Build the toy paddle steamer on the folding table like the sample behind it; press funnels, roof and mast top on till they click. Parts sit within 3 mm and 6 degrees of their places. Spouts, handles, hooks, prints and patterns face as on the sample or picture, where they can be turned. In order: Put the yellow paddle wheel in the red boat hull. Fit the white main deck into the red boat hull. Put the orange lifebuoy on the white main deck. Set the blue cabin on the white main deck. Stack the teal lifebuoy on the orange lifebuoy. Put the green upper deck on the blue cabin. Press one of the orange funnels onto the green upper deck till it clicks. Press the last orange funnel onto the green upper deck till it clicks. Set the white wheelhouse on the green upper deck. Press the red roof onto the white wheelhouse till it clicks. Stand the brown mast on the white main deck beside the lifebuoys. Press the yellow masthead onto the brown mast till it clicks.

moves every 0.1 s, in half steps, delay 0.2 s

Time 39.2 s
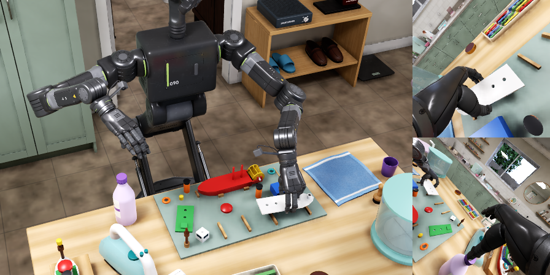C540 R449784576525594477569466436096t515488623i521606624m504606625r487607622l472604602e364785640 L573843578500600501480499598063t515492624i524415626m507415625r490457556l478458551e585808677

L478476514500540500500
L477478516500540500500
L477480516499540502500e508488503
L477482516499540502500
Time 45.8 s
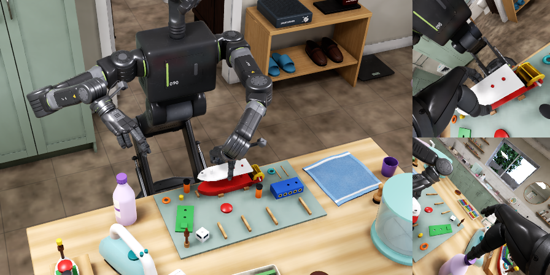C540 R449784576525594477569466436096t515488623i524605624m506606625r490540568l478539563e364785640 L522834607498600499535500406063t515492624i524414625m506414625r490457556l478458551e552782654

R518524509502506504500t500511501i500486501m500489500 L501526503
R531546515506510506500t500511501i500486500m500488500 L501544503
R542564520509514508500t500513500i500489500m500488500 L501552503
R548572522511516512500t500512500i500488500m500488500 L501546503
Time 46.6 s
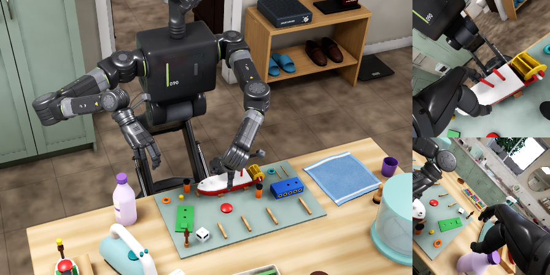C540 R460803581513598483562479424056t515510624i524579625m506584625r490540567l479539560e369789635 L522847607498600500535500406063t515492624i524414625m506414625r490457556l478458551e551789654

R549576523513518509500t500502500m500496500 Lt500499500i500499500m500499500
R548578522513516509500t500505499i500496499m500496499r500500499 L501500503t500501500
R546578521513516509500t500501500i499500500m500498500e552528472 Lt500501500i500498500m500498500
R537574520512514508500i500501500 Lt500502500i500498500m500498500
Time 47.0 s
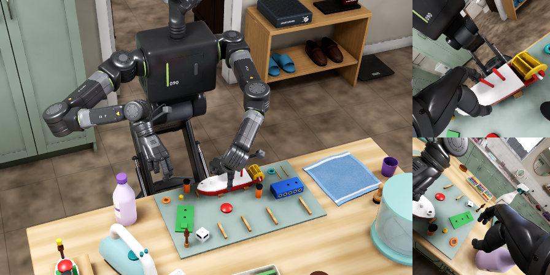C540 R470819585505600492552490415045t515517624i524576625m506577625r490540566l479539560e379795627 L522847607498600499535500406065t515493624i524414625m506414626r490457556l478458551e551789654

R521570516508512506500 Lt500502500i500497500m500497500
R501570513505508503500 L504486505500498500500t500507500i500493500m500493500r500502503l501502502
R482568509 L508468506500492500500t500506500m500494500r500501503l500501503e514480500
R474560507 L521454509502480501500t500495500i500505500m500505500r500503509l501503508e535474509
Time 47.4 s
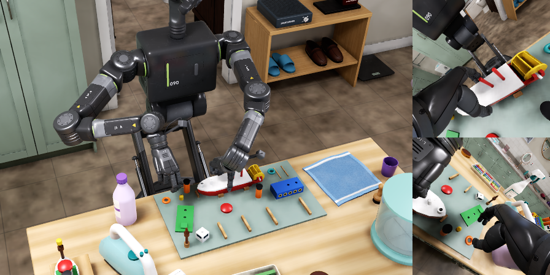C540 R475835589500600499544499410043t515518624i524576625m506576625r490540566l479539559e387801623 L522847607498600499535500406070t515496624i524411625m506411626r490457556l478458551e551790654

R475548505 L541448515505462503500t500495500i500505500m500505500e565478521
R486530503 L561450521507446504500t500495500e589484532
R494514501 L574454525508436506500t500495500i500504500m500504500r500500502e606488551
L578456527507432507500t500495500i500502500m500503499e610490566
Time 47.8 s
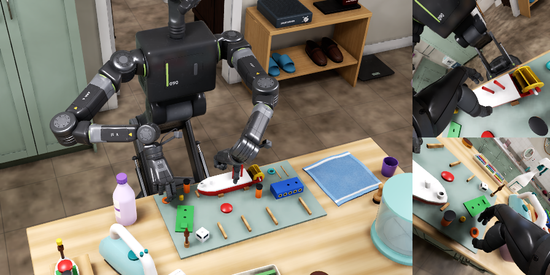C540 R470847589500600500543500410043t515517624i524576625m506576625r490540566l479539559e383806627 L527838609497600501552502415068t515495624i524412626m506412626r490460565l479461559e559785656

L578458527506428509500t500499500m500502500e607494573
L577460529504428508500t500497500i500502500m500502500e602494582
L577460529504428508500t501489500i500506500m500506500r500500498l500499498e593494588
L577460529503430509500t500498500i500501500m500501500r499500500l500499500e585494597
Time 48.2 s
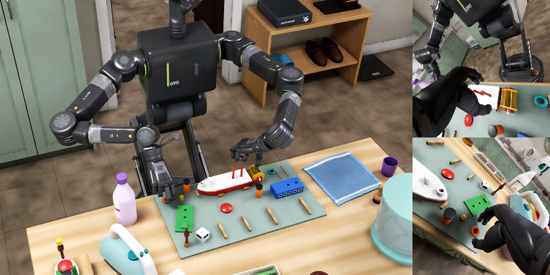C540 R470848589500600499544500410043t515517624i524576625m506576625r490540566l479539559e382806628 L543830614491600503586509450062t515491624i524414626m506415625r490460566l479461559e581783668

L578458527502428511500t500502500r500500501l500500501e577492604
L578460527501428510500i500498500r500500501e567492609
L577460529499430509500e556492607
L577460529499430509500e546490615
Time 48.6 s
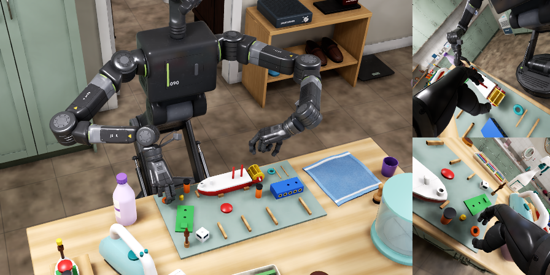C540 R470849589500600500544500410043t515517624i524576625m506576625r490540566l479539559e382806628 L559822619484599499599516499058t515488625i524416626m506416625r490460566l479461560e600781688

L576462531499428509500e538492616
L575458528496428509500e528490610
L574460530494430508500e520492611
L574460530493430507500
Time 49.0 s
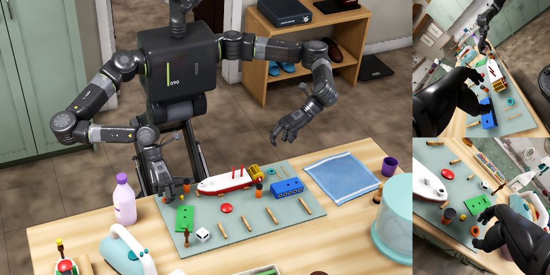C540 R470848589500600499544500410043t515517624i524576625m506576625r490540566l479539559e382806628 L575814624482598488585522547060t515490624i524416626m506416625r490460566l479461560e610779712

L572458529494430506500
L571458530494428506500
L569460529492430504500
L562464526492436502500
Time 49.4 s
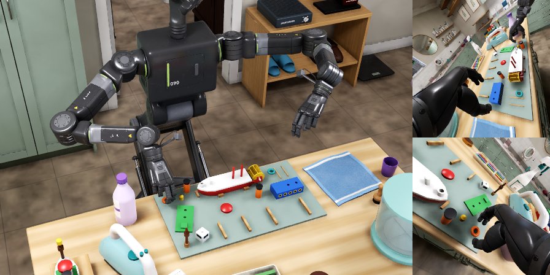C540 R471848589500600499544500410043t515517624i524576625m506576625r490540566l479539559e382806628 L591806629486596475551528582060t515490624i524416626m506416625r490460566l479461560e613778733

L550470519493448503500
L533480512496466502500
L514490504497484501500
L502496501
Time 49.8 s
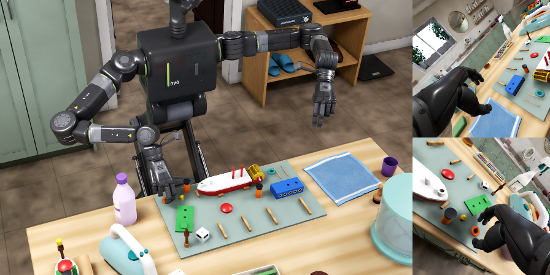C540 R470848590500600499544500410043t515517624i524576625m506576625r490540566l479539559e382806628 L603800634495594467515533593060t515490624i524416626m506416625r490460566l479461560e612779747

hold
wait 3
R496498502 L496498499
R495498504 L494498498
hold
